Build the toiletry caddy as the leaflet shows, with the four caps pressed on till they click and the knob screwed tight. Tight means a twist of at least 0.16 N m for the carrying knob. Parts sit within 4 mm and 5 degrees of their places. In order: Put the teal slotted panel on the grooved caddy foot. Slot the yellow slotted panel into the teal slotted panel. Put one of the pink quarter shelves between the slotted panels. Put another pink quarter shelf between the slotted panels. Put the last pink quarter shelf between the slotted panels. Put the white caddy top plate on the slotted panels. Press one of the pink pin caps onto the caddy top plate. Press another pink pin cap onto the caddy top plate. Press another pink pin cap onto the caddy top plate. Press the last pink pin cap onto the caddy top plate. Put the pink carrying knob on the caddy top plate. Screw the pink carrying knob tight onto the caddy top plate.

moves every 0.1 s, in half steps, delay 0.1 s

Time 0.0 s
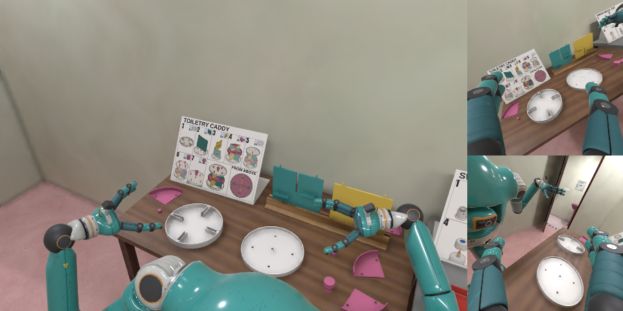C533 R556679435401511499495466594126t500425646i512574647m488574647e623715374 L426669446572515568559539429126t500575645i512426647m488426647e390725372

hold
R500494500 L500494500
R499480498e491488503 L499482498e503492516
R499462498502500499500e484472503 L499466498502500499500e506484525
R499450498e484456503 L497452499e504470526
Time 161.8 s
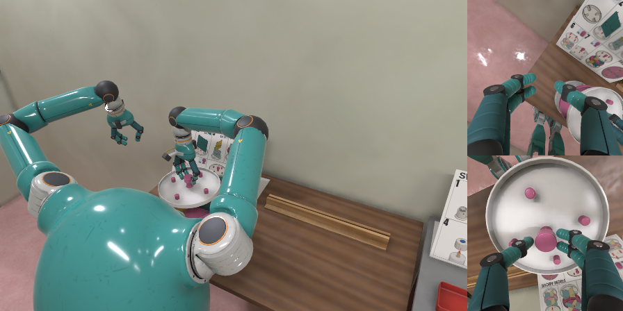C533 R451685504502600498425503566035t500473645i512526646m488526646e505616456 L396664534507595532599491506029t500524646i512478646m488478647e326623484

R500502500496412501500
R500500500496412501500
R501500502499410503500
R501500502499410503500
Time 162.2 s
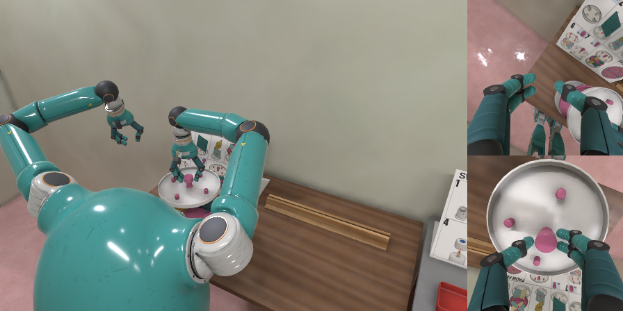C533 R451686504502600498400502506035t500473645i512526646m488526646e506620457 L396664534507595532599491506029t500524646i512478646m488478647e326623484

R498500501498410501500
R498502501496410501500
R498500501496412501500
R500500500499412503500
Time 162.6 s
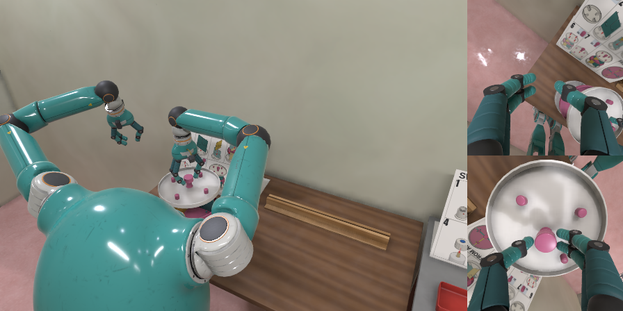C533 R451686504502600498418501443035t500473645i512526646m488526646e507624458 L396664534507595532599491506029t500524646i512478646m488478647e326623484

R500500500499412503500
R500500500498412501500
R498502501498410501500
R498502501496410501500
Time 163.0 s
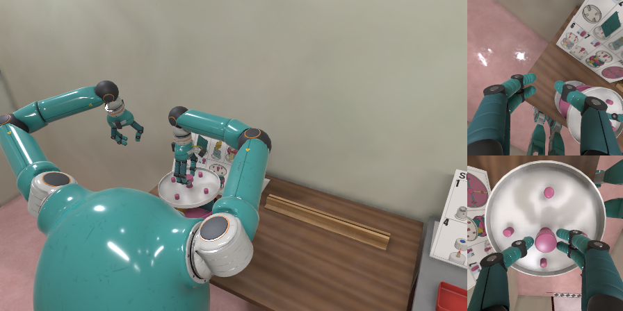C533 R451685504502600498471499404035t500473645i512526646m488526646e507627458 L397664534507595532599491506029t500524646i512478646m488478647e326623484

R497500499497412503500
R500500500499412503500
R500500500499412503500
R499500498498428501500
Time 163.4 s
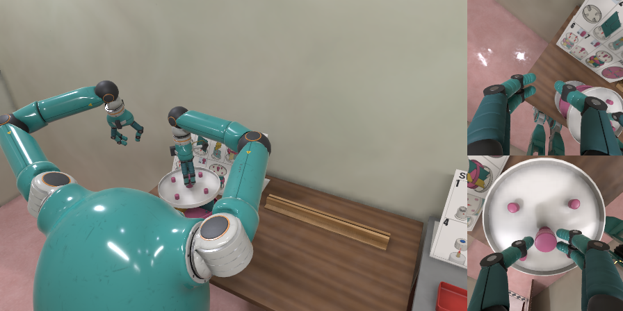C533 R451686504502600498536498407035t500473645i512526646m488526646e507629458 L396664534507595532599491506029t500524646i512478646m488478647e326623484

R500500500500462500500
hold
R500500500
R500500500500500500500
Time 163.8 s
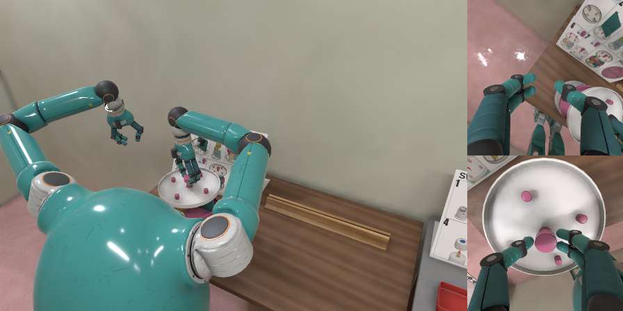C533 R450686504502600499565498424035t500473645i512526646m488526646e508630458 L396664534507595532599491506029t500524646i512478646m488478647e326623484

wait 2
R500498500
R500496500t500504500i500496500m500496500
Ri500495500
Rt500505500m500496500
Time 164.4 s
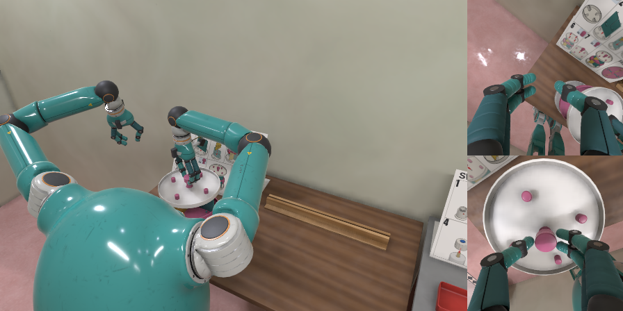C533 R450685504502600499565498424032t500475645i512524646m488524646e508630458 L396664534507595532599491506029t500524646i512478646m488478647e326623484

Rt500504500i500496500m500496500
Rt500510497i500493498m500493498
Rt500521491i500484494m500485494
R500500500500508500500t500528486i500478491m500479491
R500500500500546500500t500526487m500480492
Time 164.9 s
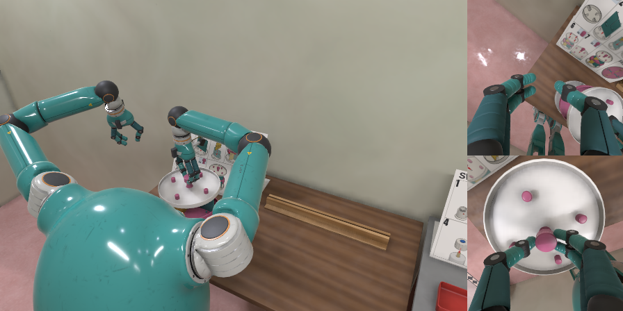C533 R451685504502600499564498423025t500479645i512521646m488521646e508630458 L396664534507595532599491506029t500524646i512478646m488478647e326623484

R500498500502586499500t500528487i500478491m500478492
R500498500504604499500t500528487i500477491e499492498
R501498502504610499500
R503498501503610497500
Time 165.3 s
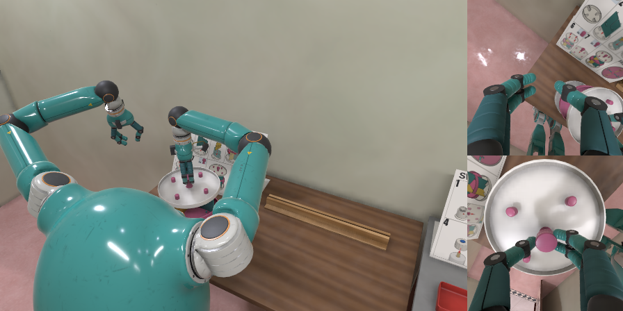C533 R451685504502600499507499400024t500479645i512520646m488520646e508630458 L396663534507595532599491506029t500524646i512478646m488478647e326623483

R502500499503610497500e500490500
R500498500504610499500
R500498500504612499500
R502498499504610499500e502488499
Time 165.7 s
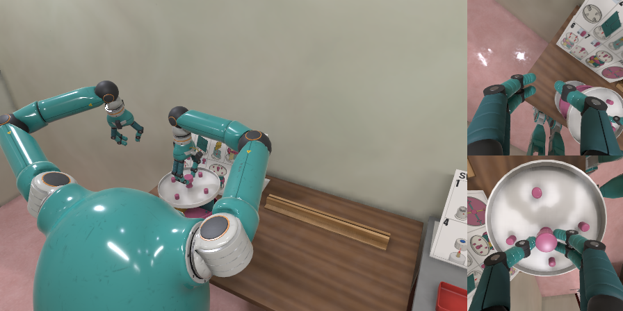C533 R451685504502600499432500427024t500479645i512520646m488520646e508628458 L396664534506595532599491506029t500524646i512478646m488478647e326623484

R502498499503610497500t500527487i500478492m500479492
R500498500503610497500
R499498498503612497500e497488499
R499500498503610497500i500480492
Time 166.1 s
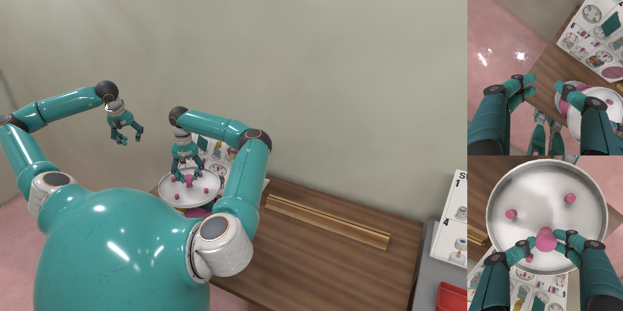C533 R451685504502600499400502501024t500479645i512520646m488520646e508627458 L396664534507595532599491506029t500524646i512478646m488478647e326623484

R499500498503610497500
R499498498503610497500t500526488m500480493e495484498
R499498498503610497500
R500498500503612497500
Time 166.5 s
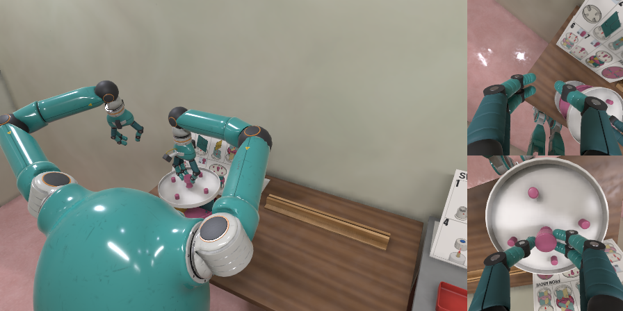C533 R451685504502600499433502574024t500479645i512520646m488520646e508624458 L396664534507595532599491506029t500524646i512478646m488478647e326623484

R500498500501610497500e493486499
R500498500501610497500
R500498500503610497500
R498500501503610497500e493486499
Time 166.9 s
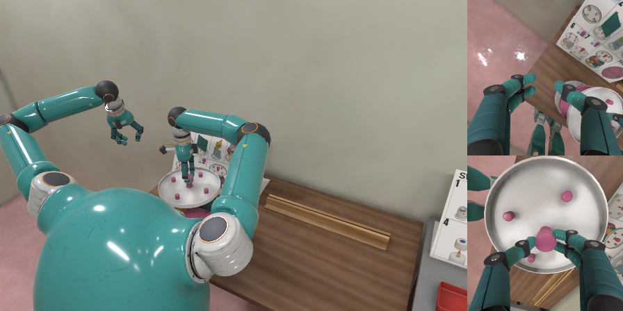C533 R451685504502600499508501600024t500479645i512520646m488520646e507621457 L396664534507595532599491506029t500524646i512478646m488478647e326623483

R498498501502610499500
R498498501502610499500
R500498500502610499500e492482497
R500498500504610499500i500481493m500481493
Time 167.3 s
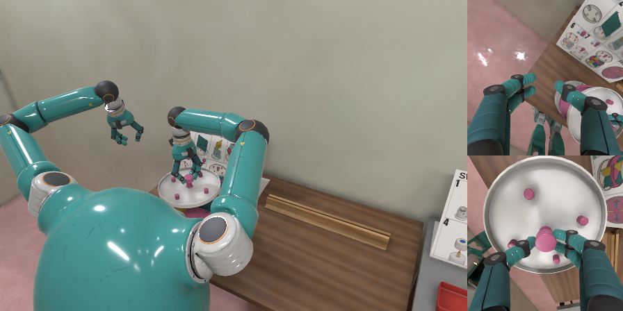C533 R450686504502600498579499562024t500479645i512520646m488520646e506619457 L396664534506595532599491506029t500524646i512478646m488478647e326623484

R500498500503610497500
R500500500502610499500t500525488e491484499
R499498503502602499500t500519492i500486495m500486495
R501498502502564499500t500507498i500495499m500495499
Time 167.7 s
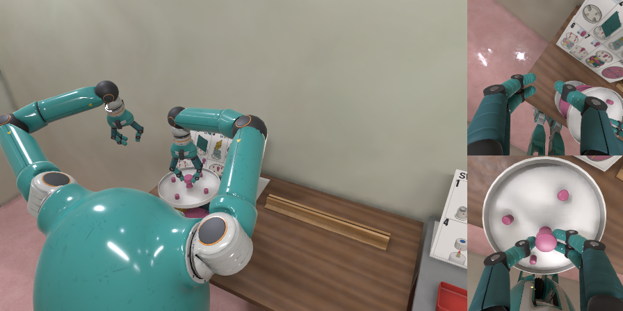C533 R450686504502600498599498485024t500479645i512520646m488520646e504615456 L396664534506595532599491506029t500524646i512478646m488478647e326623483

R500498500502524499500t500499500i500501500m500501500
Rt500498500i500502500m500502500
Rt500497500i500503500m500503500
R500500500
hold
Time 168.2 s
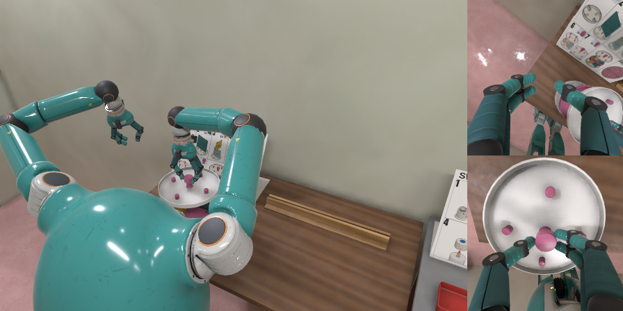C533 R450685504502600499594498466031t500475645i512523646m488523646e504614456 L396664534507595532599491506029t500524646i512478646m488478647e326623483

Rt500499500i500501500m500501500
R500500500500492500500t500499500i500502500m500502500
R499500498498454501500t500499500
R499500498496412501500t500499500
R500500500496392501500t500499500e503514503
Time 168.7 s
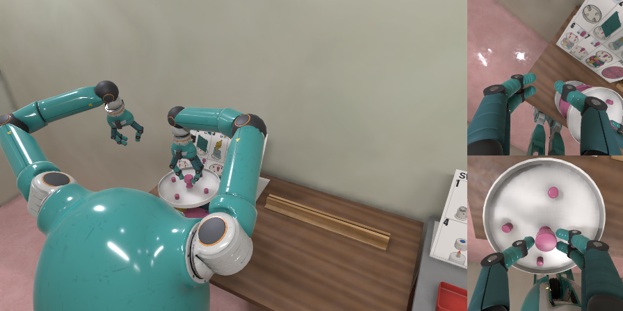C533 R450685504502600499598498480034t500474645i512525646m488525646e504615456 L396664534507595532599491506029t500524646i512478646m488478647e326623484

R502502499498390501500
R499500498498388501500
R501502497496388501500
R500500500496388501500e505510502
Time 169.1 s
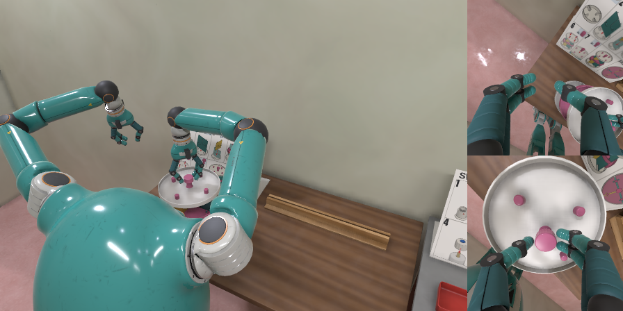C533 R450685504503600499582499557036t500473645i512526646m488526647e505618457 L396664534507595532599491506029t500524646i512478646m488478647e326623483

R502500499496388501500
R502500499496388501500
R502498499496390501500e504512500
R502500499496390501500
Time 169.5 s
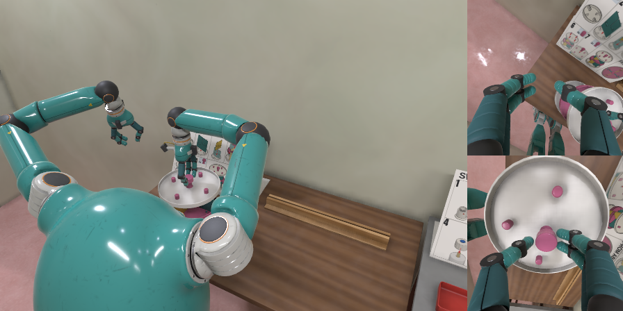C533 R451686504503600499512501599036t500473645i512526646m488526647e507622457 L396664534507595532599491506029t500524646i512478646m488478647e326623484

R500500500496390501500
R501502502496388501500e503510501
R501500502497388503500
R501500502497388503500
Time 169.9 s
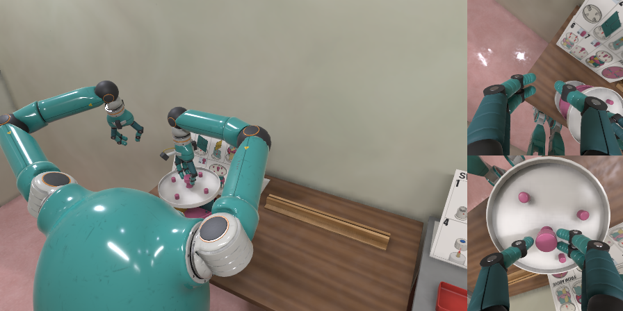C533 R451685504503600499435503576036t500473645i512526646m488526647e507624458 L396664534506595532599491506029t500524646i512478646m488478647e326623484

R500500500496390501500e501508502
R500498500498390501500
R501500502498388501500
R501500502496388501500e498508501
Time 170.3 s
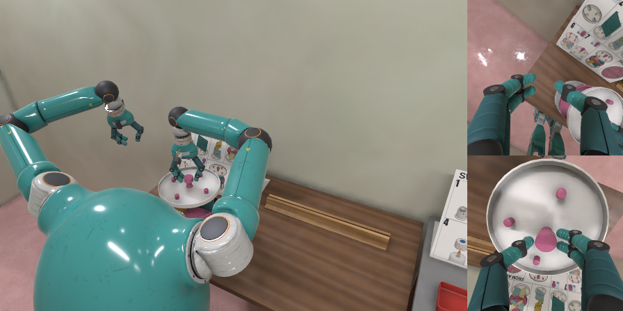C533 R451685504502600499400502503036t500473645i512526646m488526647e508626458 L396664534506595532599491506029t500524646i512478646m488478647e326623484

R498500501496390501500
R498500501496388501500
R498502501496388501500e498506501
R498500501497390503500
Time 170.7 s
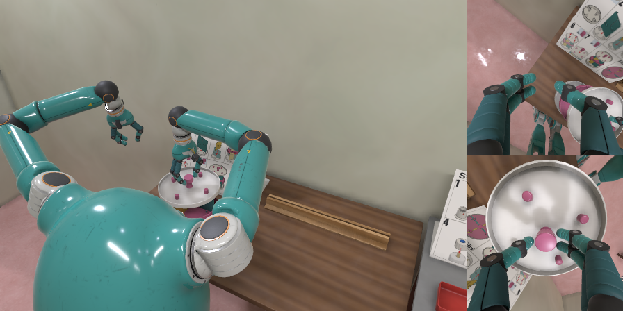C533 R451685504502600499431501428036t500473645i512526646m488526647e508628458 L396664534507595532599491506029t500524646i512478646m488478647e326623484

R498500501497388503500
R500502500498388501500
R500500500498390501500e498502501
R498498501496388501500
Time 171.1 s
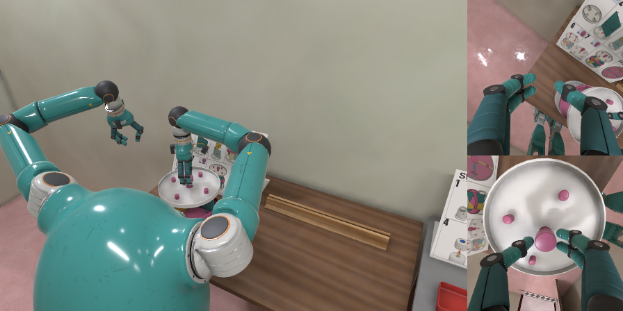C533 R451686504502600499506499400036t500473645i512526646m488526647e508630458 L396664534506595532599491506029t500524646i512478646m488478647e326623484

R497498499496396501500
R499502498498434501500
hold
hold
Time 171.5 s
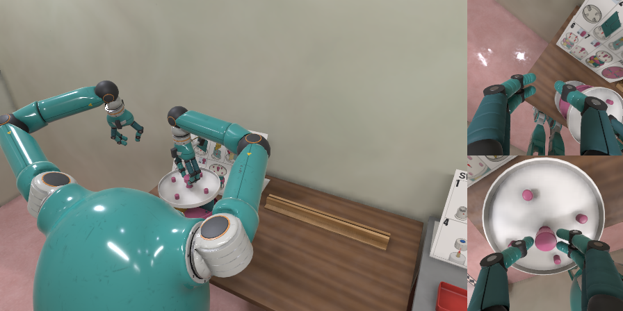C533 R450685504502600498569497427036t500473645i512526646m488526647e507631459 L396664534507595532599491506029t500524646i512478646m488478647e326623484

hold
Rt500505500i500495500m500495500
hold
hold
Rt500501500i500499500m500499500
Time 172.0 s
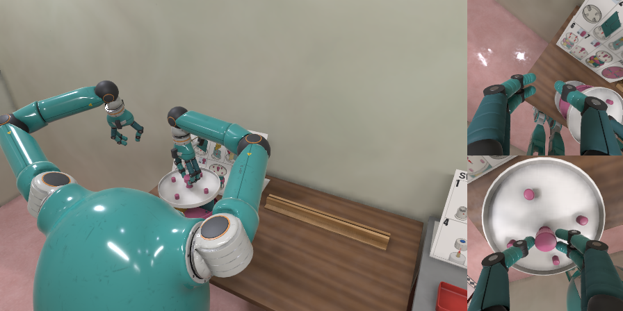C533 R450686504502600498570497428030t500476645i512523646m488523647e507631459 L396664534507595532599491506029t500524646i512478646m488478647e326623484

Rt500511496i500492497m500492497
Rt500522491i500483494m500484494
Rt500529486i500477491m500478491
R500498500
R500498500500524500500t500528486i500477491m500478491
R501498502502568499500e502490499
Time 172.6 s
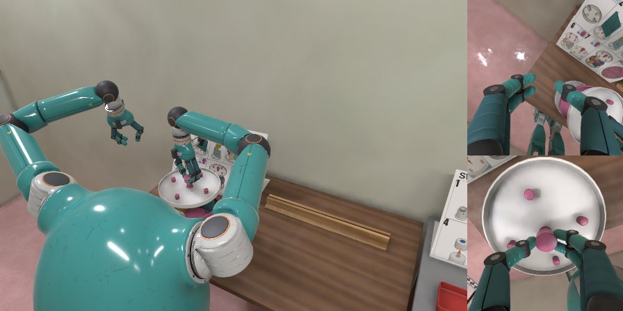C533 R450686504502600498570497428024t500479644i512521646m488520646e507631459 L396664534507595532599491506029t500524646i512478646m488478647e326623484

R501498502504600499500m500478492
R502498499506610498500
R502498499506612498500e501490497
R502498499504612499500
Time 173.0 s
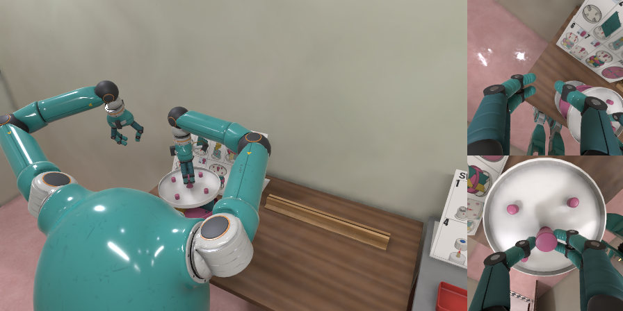C533 R451686504502600499513499401024t500479644i512521646m488520646e508630459 L396664534507595532599491506029t500524646i512478646m488478647e326623484

R502498499504612499500
R502498499503612497500e498490501
R500498500503612497500
R500498500505612496500
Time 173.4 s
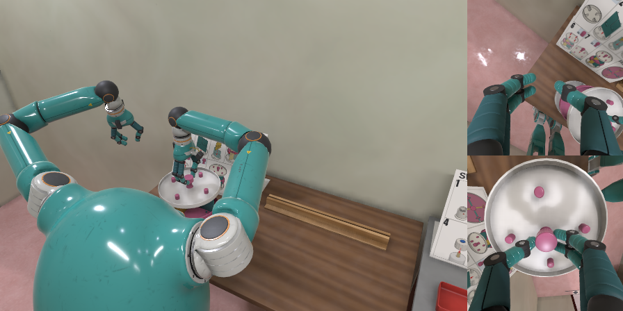C533 R451686504502600498435500424024t500479644i512521646m488520646e507628458 L396664534506595532599491506029t500524646i512478646m488478647e326623484

R501498497505612496500e499488498
R501498497505612496500
R499498498505612496500
R499498498503612497500e495486498
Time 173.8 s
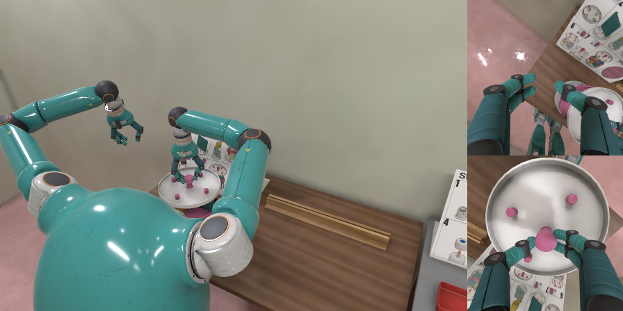C533 R451686504503600498400503497024t500479645i512520646m488520646e508627458 L396664534507595532599491506029t500524646i512478646m488478647e326623484

R499498498503610497500
R499498498502612495500i500479492m500480492
R497498499503612497500e494486500
R498498501503610497500
